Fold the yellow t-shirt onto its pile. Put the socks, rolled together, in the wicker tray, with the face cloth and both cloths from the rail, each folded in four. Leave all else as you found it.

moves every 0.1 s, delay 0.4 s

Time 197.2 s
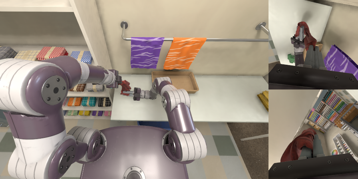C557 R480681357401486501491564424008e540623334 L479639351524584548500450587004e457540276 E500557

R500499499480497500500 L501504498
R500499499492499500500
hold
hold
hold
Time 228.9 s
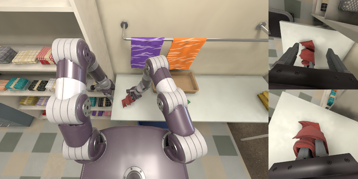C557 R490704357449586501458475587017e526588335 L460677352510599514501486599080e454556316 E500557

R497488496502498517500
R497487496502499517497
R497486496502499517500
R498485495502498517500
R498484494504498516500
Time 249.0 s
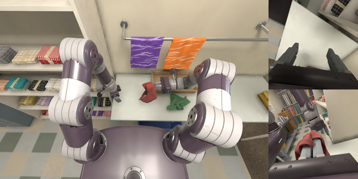C557 R520634341401514501503514599008e565568306 L471678346513598513464492593083e461556315 E500557

L518501490498484496500
L512500493498490497500
L504500497
hold
hold
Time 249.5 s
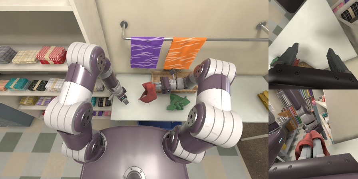C557 R520634341401514501503514599008e565568306 L482679341516598514437499577083e467557311 E500557

hold
hold
hold
L498500499500499500500
L495501499500497501500
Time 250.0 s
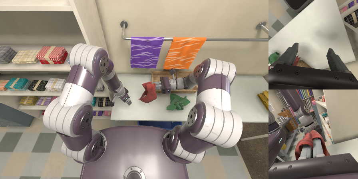C557 R520634341401514501503514599008e565568306 L485679340517598514430502571083e469557310 E500557

L493501499500496502500
L490502500499494503500
L487503501499492503500
L485503502500490504500
L484503503500488504500
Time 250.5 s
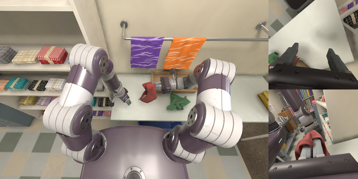C557 R520634341401514501503514599008e565568306 L484680340516598514428502570083e468557310 E500557

L482504504501487504500
L481504506502485504500
L481503508504484504500e497504504
L481502510505483503500e497503506
L482502513507481501500e496505507
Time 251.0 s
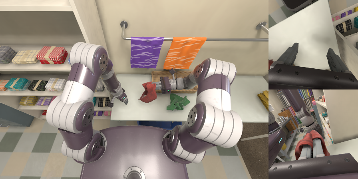C557 R520634341401514501503514599008e565568306 L477681341507599515417498556083e468558312 E500557

L484502514508480499500e496506508
L488501515509481496500
L491501516510481494500
L495500516510480491500
L500500515509480488500
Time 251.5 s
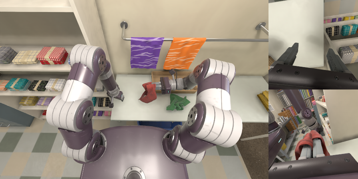C557 R520635341401514501503514599008e565568307 L467684347497597523404490528083e466561315 E500557

L505499514508481484500
L510499512507482481500
L514499508504483478500
L519499505501484476500
L522499501498484474500
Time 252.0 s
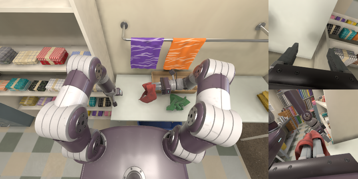C557 R520635341401514501503514599008e565568307 L465686356501592538400504491083e462566310 E500557

L524498496495485472500
L526497491492486471500
L526496486488487472500
L525496482485489473500
L524495479483490474500
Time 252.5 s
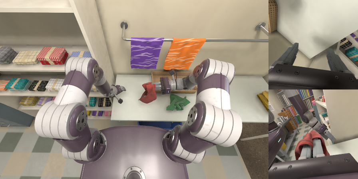C557 R520636341401514501503514599008e565569307 L474685359525586545418543462083e458569311 E500557

L522494477481491476500
L520493474479492478500
L517492473478494480500
L514492474478495483500
L511492475479496486500
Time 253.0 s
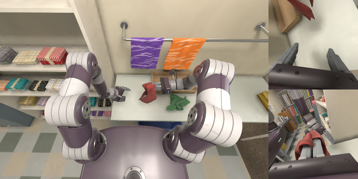C557 R520635341401514501503514599008e565568307 L487683351555576534456561434083e455570320 E500557

L509492476480497488500
L507492478482498490500
L505493481485498492500
L504495484488499494500
L502496488490499496500
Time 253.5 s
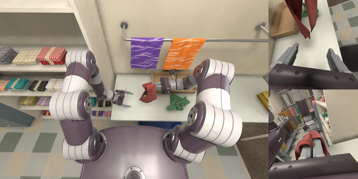C557 R520635341401514501503514599008e565568307 L495679338574566513481539410083e452572324 E500557

L501497492493500497500
L501498496
hold
L500499499
hold
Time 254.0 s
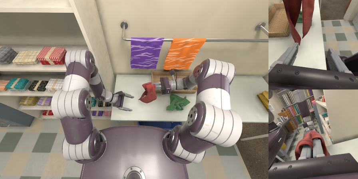C557 R520635341401514501503514599008e565568307 L498677330581558500487518402083e450574326 E500557

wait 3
L504494513499499498504
L508489526499499496507
L511489530499499496500
L512492526499499496504
L513495519499499496500
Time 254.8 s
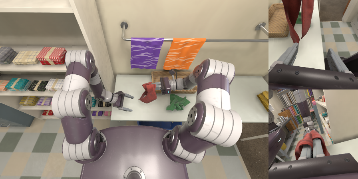C557 R520635341401514501503514599008e565568307 L498676330582557499487517402083e450574327 E500557

L514497512499499496500
L518502505499499497500
L522507500
L525512499
L525514499
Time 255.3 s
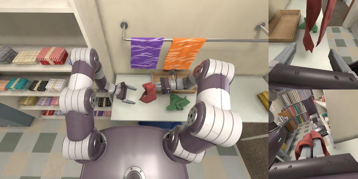C557 R520635341401514501503514599008e565568307 L504672344586551499490515402094e454574330 E500557

L520513499
L514510498
L507505499
L502501499
hold
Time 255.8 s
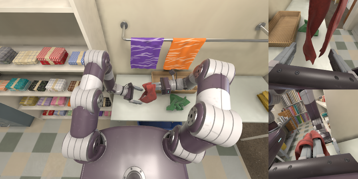C557 R520635341401514501503514599008e565568307 L516678345587550499490515402094e463580334 E500557

L499500498500500500481
hold
hold
hold
L499499498500500500481
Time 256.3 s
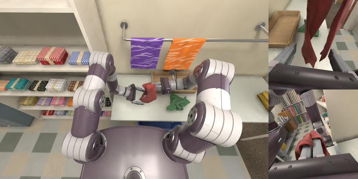C557 R520635341401514501503514599008e565568307 L519680345587550499491515402093e467583335 E500557

hold
L500499497501500500482
L500499497
L500499497500500500481
L499499497
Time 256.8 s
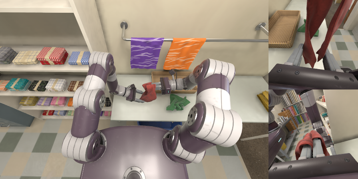C557 R520635341401514501503514599008e565568307 L519680345587550499491515402056e467583335 E500557

L499499497
hold
hold
L500499499500500500481
hold
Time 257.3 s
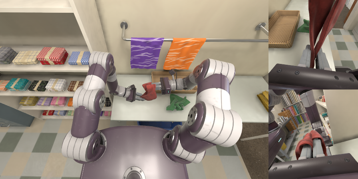C557 R520635341401514501503514599008e565568307 L519680344587550499491515402019e467582334 E500557

hold
L499499498
hold
hold
hold
hold
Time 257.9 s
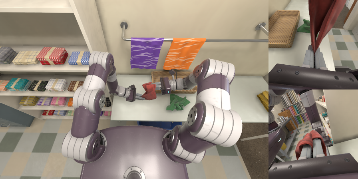C557 R520635341401514501503514599008e565568307 L519680344587550499491515402007e467582334 E500557

hold
hold
hold
hold
R498500500500500501500 L500500499505502495500
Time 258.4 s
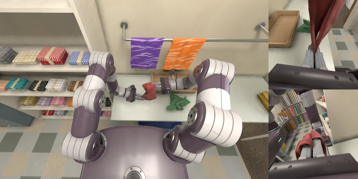C557 R520635341401514501503514599008e565568307 L519680343587550499491515402007e467582334 E500557

R496501501500500502500 L500500499510504490500
R495501502501500502500 L499499499512505488500
R495501501501500502500 L498499499512505488500
R496501499500500502500 L499499499512505487500
R496501497500500502500 L499499499512504487500
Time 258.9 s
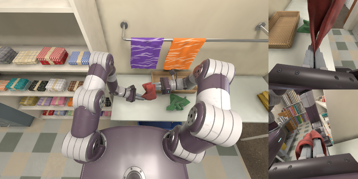C557 R520636341401514501503514599008e565569307 L519680343588548499490518402007e466583335 E500557

R496501497501500502500 L500499498512504488500
R497501497501500502500 L500500498515504489500
R498503495500500502500 L500500499527505493500
R498506494500500502500 L499499499539507497500
R498508494501500502500 L499498499545508499500
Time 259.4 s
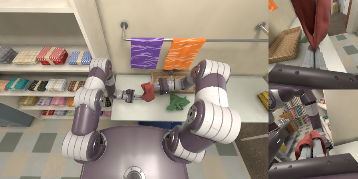C557 R518637342400510501502513599008e565571309 L519680343596527500488541410007e462595338 E500557

R499508496501500502500 L500499499547508499500
R499507498 L500499499547508500500
R499508500500500502500 L500500499547508500500
R499508500 L500499499547508500500
R499508500501500502500 L500499499546508500500
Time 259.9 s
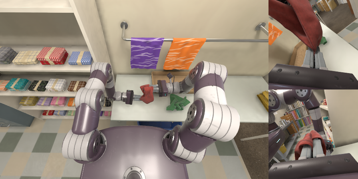C557 R517639340400506501502513599008e565574310 L519680343599517500485583446007e461601339 E500557

R498507500501500502500 L499499499546509500500
R498507500500500502500 L499499499547509500500
R498508500 L499499499547508500500
R499508501501501501500 L500499499547508500500
R499508500501501502500 L500500499547508500500
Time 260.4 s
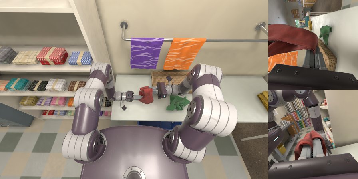C557 R516644340400503501501512599008e566580313 L519680343599517500484594530007e461601338 E500557

R499508500500500502500 L500499499547508499500
R499508500500500502500 L499499499546508499500
R499507499501500502500 L499499499543508500500
R499504499 L500499499528505500500
hold
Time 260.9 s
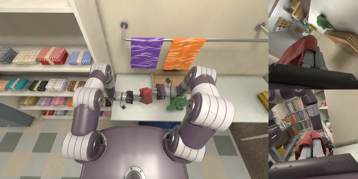C557 R516649341400499501501511599008e566585315 L519680343598517500494537593007e461601337 E500557

L500499499502500500500
hold
hold
hold
hold
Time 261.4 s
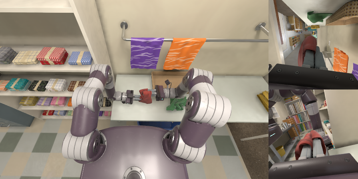C557 R516652341400496501500510599008e567590317 L519680343599517499504480598007e461601336 E500557

hold
hold
hold
hold
hold
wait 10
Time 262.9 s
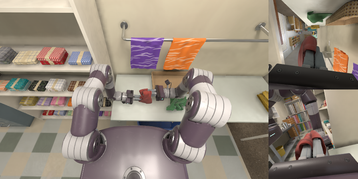C557 R516652341400496501501510599008e567590317 L519680343599517500504480598007e461601336 E500557

hold
hold
hold
hold
hold
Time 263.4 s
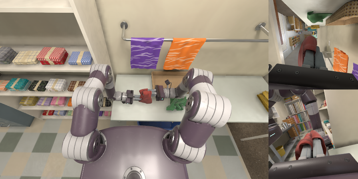C557 R516652341400496501501510599008e567590317 L519680343599517500504480598007e461601336 E500557

hold
hold
hold
hold
hold
hold
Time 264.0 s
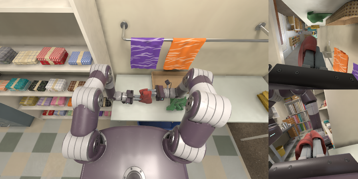C557 R516652341400496501501510599008e567590317 L519680343599517500504480598007e461601336 E500557

hold
hold
hold
hold
hold
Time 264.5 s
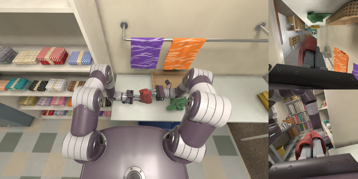C557 R516652341400496501501510599008e567590317 L519680343599517500504480598007e461601336 E500557

R496500499497500500500 L499499499518503500500
R493501500495500501500 L499499499535506500500
R493503501494499501500 L499499499542508500500
R495504501494500501500 L500499499543508499500e500502501
R497506501494500501500 L500500499543507499500
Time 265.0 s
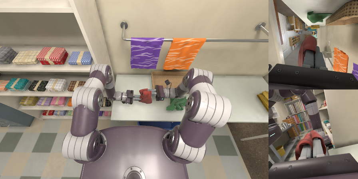C557 R515652341400496501501511599008e567590317 L519680343598517500504477597007e461601336 E500557

R499507501494500501500 L500500499543507499500
R500508501494500501500 L499499499544507500500
R500507501494500501500 L499499498544508500500
R500508501493500501500 L500499498543508500500
R499508501494500501500 L500499499543508500500
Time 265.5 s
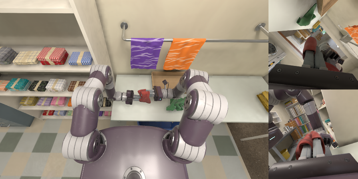C557 R513655342400494500499522598008e565593319 L519680343599517500515416552007e461602336 E500557

R499508501494500501500 L500499499543507499500
R500508500494499501500 L499500499543507499500
R500508500494500501500 L499499499543507500500
R500508500494500501500 L500499499543508500500
R499508499494500500500 L500499499543508500500
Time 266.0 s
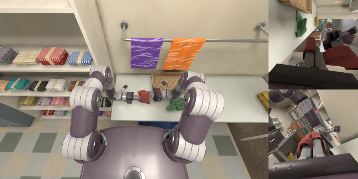C557 R513660343400492501498533594008e565599321 L519680343598517499517405474007e461602334 E500557

R499508499494500500500 L500500499542508499500e500501500
R500506499495500501500 L499500499534506499500
R500505499496500501500 L499500499525504500500
R500504498497500500500 L499499499522504500500
R499503498497500500500 L500499498520504500500
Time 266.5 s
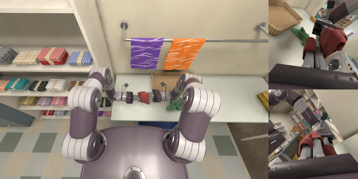C557 R513665344400491501496544590008e566604323 L519680343598517500508452413007e460602332 E500557

L500499499514502500500
L500499499506501500500
R500499499
hold
hold
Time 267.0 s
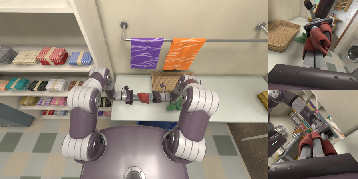C557 R513667343401489501495550587008e566607324 L519680343598517500501494400007e460602332 E500557

R500500500499500500509
R500500501497500500512
R499499504493499500500
R499498506489499500503
R499498508487499500500
R500498509486499500500
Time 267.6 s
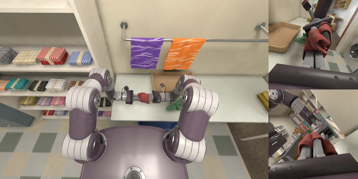C557 R513667343401489501495550586016e566608324 L519680343598517500500496400007e460602330 E500557

R500500509485499499500
R500502509484499499500
R499502510484498500500
R499503510483498500503
R500503510483499500500
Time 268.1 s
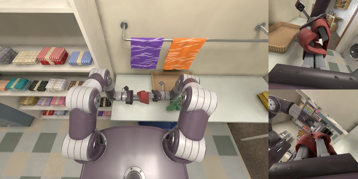C557 R513667347401489501493566575022e566608325 L519680343598517500500496400007e460602330 E500557

R500503509485499500500
R500501505491500499500
R500500502497500499500
hold
hold
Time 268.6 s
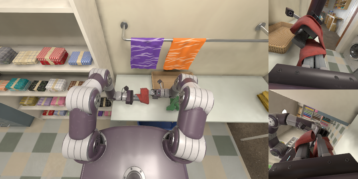C557 R513668352401489500491586551025e565610328 L519680343598517500500496400007e460602330 E500557

hold
hold
hold
hold
hold
